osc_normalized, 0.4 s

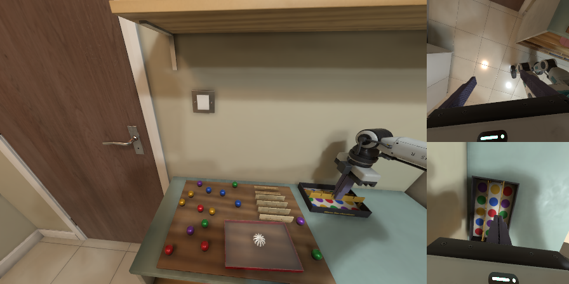R 337 -635 60, 0 0 -100, -88 47 0, 1. L 271 400 196, 0 0 -100, 0 -100 0, 128. Base. Head -21 30. Camera 154 -32 530, 81 -31 -50, -36 -93 0

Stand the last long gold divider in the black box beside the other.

[-0.002, -0.001, -0.057, 0.000, 0.000, 0.000, 1.00, 0.000, 0.000, 0.000, 0.000, 0.000, 0.000, -1.00, 0.000, 0.000, 0.000, 0.000, 0.000]
